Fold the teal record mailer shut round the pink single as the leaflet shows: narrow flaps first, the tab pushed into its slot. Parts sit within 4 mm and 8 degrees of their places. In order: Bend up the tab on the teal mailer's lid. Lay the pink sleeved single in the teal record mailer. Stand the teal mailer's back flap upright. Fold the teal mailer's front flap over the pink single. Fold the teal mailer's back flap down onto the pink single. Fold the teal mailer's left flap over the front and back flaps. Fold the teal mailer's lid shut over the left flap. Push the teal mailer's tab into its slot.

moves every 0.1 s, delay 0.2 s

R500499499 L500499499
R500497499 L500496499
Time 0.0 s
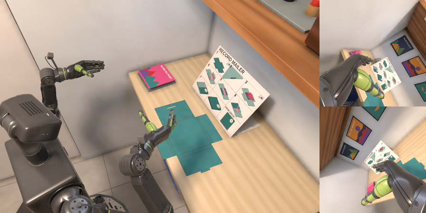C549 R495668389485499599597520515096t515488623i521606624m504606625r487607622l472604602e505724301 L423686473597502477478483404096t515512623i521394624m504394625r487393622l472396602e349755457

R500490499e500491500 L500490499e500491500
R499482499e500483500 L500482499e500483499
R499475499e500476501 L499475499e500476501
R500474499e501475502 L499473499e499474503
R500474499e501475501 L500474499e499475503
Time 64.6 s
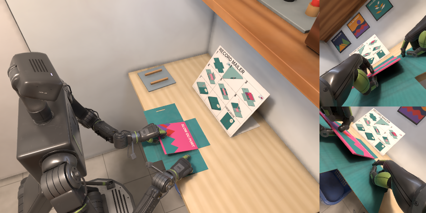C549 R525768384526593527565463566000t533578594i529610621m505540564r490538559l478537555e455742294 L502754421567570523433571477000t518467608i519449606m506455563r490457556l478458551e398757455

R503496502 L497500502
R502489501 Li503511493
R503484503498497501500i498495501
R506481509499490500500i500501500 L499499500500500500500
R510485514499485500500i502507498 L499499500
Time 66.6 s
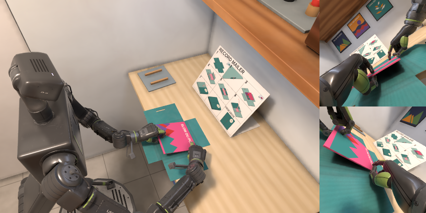C549 R538765400507594534519465592000t533578594i529611621m505540564r490538559l478537555e478730310 L501754421567570523434571477000t518467608i519448606m506455563r490457556l478458551e397757456

Ri500497501 Li502510496
Ri500496501
Ri500495502
R498502500
hold
Ri500495502 L498499502
Ri500494502
hold
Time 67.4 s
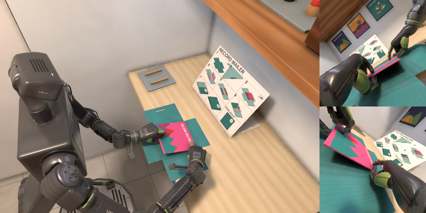C549 R538766400507593535520464591000t533578594i529612620m505540564r490538559l478537555e478731310 L501754421567570523434571477000t518467608i519448607m506455563r490457556l478458551e397757456

Ri500493503 Lt502482486
hold
Ri500493503 Lt501483488i501508497
L499501501t501493496i501504499
L499502501t500501500i499500500
R498504500 L500503500t499503500i498498500
L501502500t500505500i499495500
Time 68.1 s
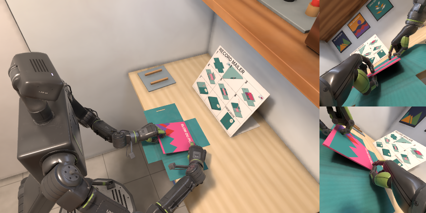C549 R538765400507593535520464591000t533578594i529611621m505540564r490538559l478537555e478731310 L501755422567570523434571477000t518467608i520448607m506455563r490457556l478458551e397757456

Ri499493502 L501502499t499513498i498482500m500502503r500502504l500502503
R498504499 L501501500t498521501i496473504m500502504r500501503l500501503
L501501500t498526510i497473512m500502507r500502507l501502506
Ri499493502 L500502500t496531513i498484510m500500506r500500504l501500504
L500505500i499492507m500499506r500500504l500500503
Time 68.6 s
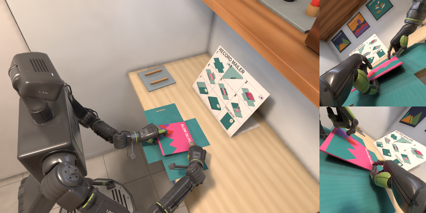C549 R538766400507593535519464591000t533578594i529611621m505540564r490538559l478537555e478731310 L502755422567570523434571477025t517482609i516426610m506457566r490458559l478459553e397757456

R499503499 L501506501t496518503m500499504r500500502l500500502
Ri500493502 L502510502t496516500r500500502
R500504500 Lt498517498
L503512503t499517498r500500501l501500501
Ri500492503 L504512503r500501501
R500504499 L504512503t500517498
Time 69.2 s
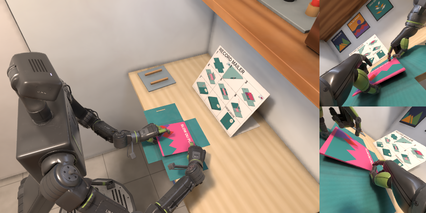C549 R538766400507593535520464591000t533578594i528610621m505540564r490538559l478537555e478731311 L502754421567570522434571477040t514490623i515414620m506457574r490459564l478460558e398757455

L505512503t501516498r500501501l500501501
Ri501493503
L504511502t502516498
L503509502t503515498
Ri501493502 L502508502
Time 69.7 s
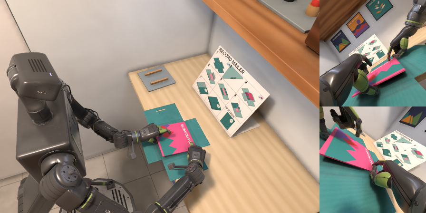C549 R538766400508593535520464591000t533578594i528610622m505540564r490538559l478537555e478731311 L503754421567571522433570477041t513491621i515414620m506457574r490460566l479461560e398757455

Ri501494502 L501505501t505515498
L500503501t506514499
Ri500493502 L498503500t505514499
L495503498t507513499
Ri499493502 L493504497t507513499
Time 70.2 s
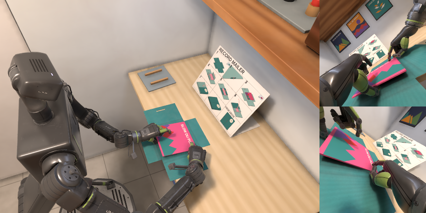C549 R538766400507593535520464591000t533578594i530610621m505540564r490538559l478537555e478731311 L503754421567571523433571477044t514494620i515414620m506457574r490460566l478461560e399757455

Ri499493502 L492504497t505513499e497500502
L492504497t506513499
Ri499493502 L492504497t503513499
L492504497t504513499
Ri498493502 L492504498t501513499
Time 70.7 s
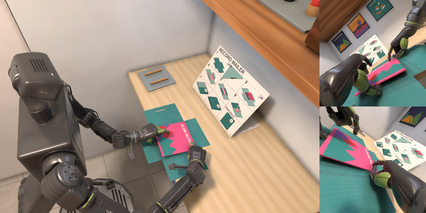C549 R538766400507593535519464591000t533578594i530610621m505540564r490538559l478537555e478731311 L500754421567570523434571477044t519494620i515414620m506457574r490460566l478461560e397757456

L492504498t502513499
L492504498t499513499
Ri499493502 L492500498t498514499
Ri499493503 L492495498t497514499
L492491498t497512499
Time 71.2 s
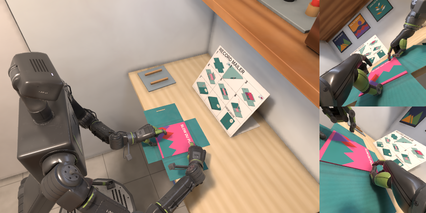C549 R538766400507593535519464591000t533578594i529609621m505540564r490538559l478537555e478731311 L497754420567570523434571477044t521494621i515414620m506457574r490460566l478461560e395757455

L493489498t497507499
L495491499t497499500
Ri499494502 Lt497489499
Lt498488499
Lt499490499
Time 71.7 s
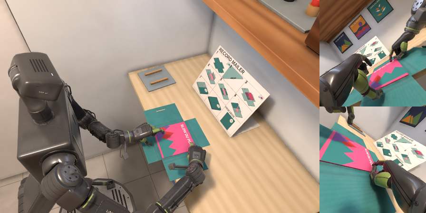C549 R538766400507593535519464591000t533578594i529609622m505540564r490538559l478537555e478731311 L494750418567571523433571477054t516505620i515414620m506457574r490460566l478461560e394758454

L500498501
R499500500i498494502 L503491505500501503500
R499496502 L508482511498502506500t499500500
R498490501i499495501 L514485518497503511500t500500499
R495486498499499500500 L519495523496505515500e525488519
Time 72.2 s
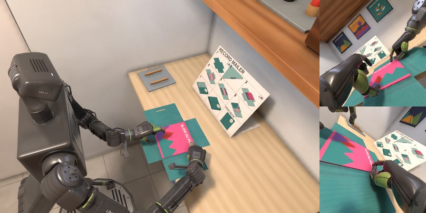C549 R538766401507594535519465591000t533578594i528608622m505540564r490538559l478537555e478731311 L496748420565573522431569477042t515493619i515414620m506457574r490460566l478461560e395758455

R484488493500498500500i501502499 L521501526496506516500t501500500e526484524
R471495488500496500500i501505499 L521502527496506517500
R467502485500496500500i501505499 L521503527495506517500
R471504487500496500500 L521503526495506517500
R481507492i500501499 L522503526495506517500
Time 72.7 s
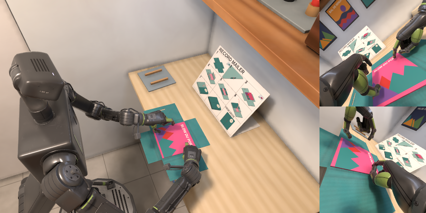C549 R530762397506594534516466593000t533578594i528608622m505540564r490538559l478537555e476730305 L506747432543589512413545481042t515493619i515414620m506457574r490460566l478461560e408751464

R492510497 L522504526496506517500
R498510500 L522506523496505517500
R499508501i500501500 L521507519496505517500
Ri500499501 L520508515497504517500
L519508513497503517500
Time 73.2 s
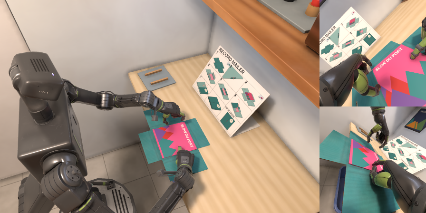C549 R524766394505594534513465593000t533578594i529611621m505540564r490538559l478537555e471732299 L517751445513599503402513488042t515493619i515414620m506457574r490460566l478461560e423740471

L518511510498503517500
L517513509498503516500
Ri500496502 L511514506499502511500
L503513503500501505500
Ri500495502 L498511501500500501500
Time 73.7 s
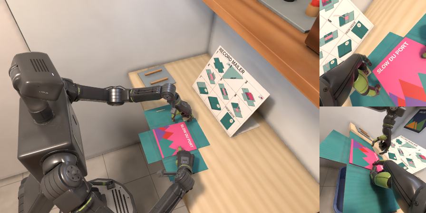C549 R524767394505593535513464592000t533578594i529612620m505540564r490538559l478537555e471732299 L527756451481598499402481494042t515493619i515414620m506457574r490460566l478461560e439727467

R498503501i499495502 L496507501
L494508500i501499501
Ri500496501 L494507500
L493507500
Ri500495501 L493507499
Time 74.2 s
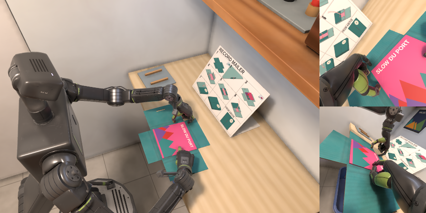C549 R523767394505593536513464592000t533578594i529612621m505540564r490538559l478537555e471732299 L527759451481598499402481494043t515493619i514413619m506457574r490460566l478461560e440727466

Ri500494502 L492507499
L492507499i502503502
L493507499i502505502
Ri500494503 L494508499
Li503508501
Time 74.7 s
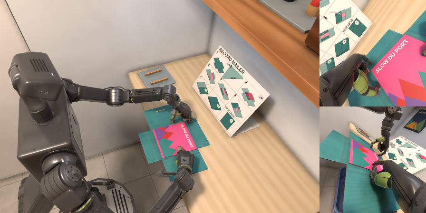C549 R523767395505593536513464592000t533578594i529611621m505540564r490538559l478537555e471732299 L525759451482598499402482494045t515493619i514409619m506457574r490460566l478461560e439728467

Ri500493503 Li503509501
Li503510501
Ri500494502 L494506499i502509501
L495504500
Ri499494502 L495502500i502509500
L495501500
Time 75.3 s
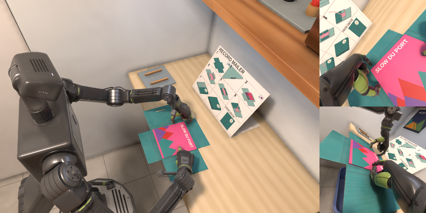C549 R524766395505593536513464592000t533578594i529610621m505540564r490538559l478537555e471732299 L525759451482598499402482494043t515493619i515411620m506457574r490460566l478461560e439728467

L496501499
hold
Ri498494501
hold
hold
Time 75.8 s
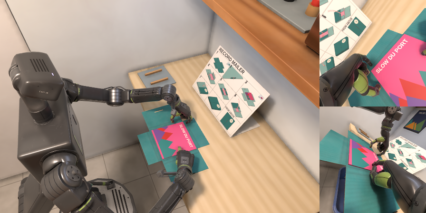C549 R523766395505593536513464592000t533578594i530610622m505540564r490538559l478537555e471732299 L525759451480598499402480493042t515493619i515414620m506457574r490460566l478461560e439728467

Ri498494502 L498499499i501505500
Ri497493502 L499498500i501504500
R499501501
R499497503i497493503 Li500500499
R500492502 Li499496500
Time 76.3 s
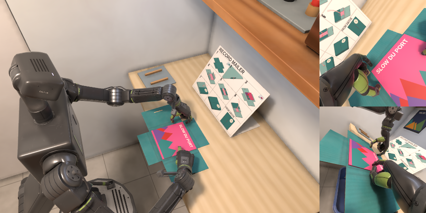C549 R523766395505593536513464592000t533578594i529609621m505540564r490538559l478537555e471732299 L525759451479598499402479494040t515493619i516417620m506457574r490460566l478461560e439727467

R500488499 Li499495500
R501489487i500499501 Li499496500
R501494474500502500500i502506498
R502499466i502507498
R502501465500502500500
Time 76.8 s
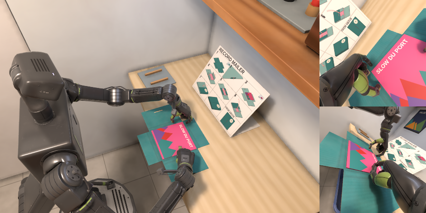C549 R524763393505594534513465593000t533578594i526602624m505540564r490538559l478537555e472730298 L525759451479598499402479494042t515493619i516415620m506457574r490460566l478461560e439727467

R502504472
R500507482500501500500
R500509492
R499509497
R499508500 L497499500
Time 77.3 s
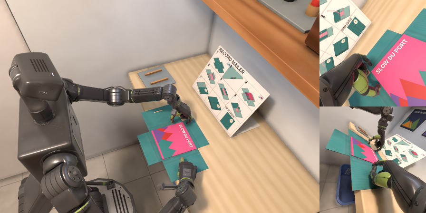C549 R525764378506594535516465592000t533578594i528609622m505540564r490538559l478537555e466728288 L524759451479598499402479494042t515493619i515413620m506457574r490460566l478461560e439727467

R499507501e501500501 L495499499
R498505501i500499500 L494499498
L494499499
Ri500497501 L495499500
L496500501
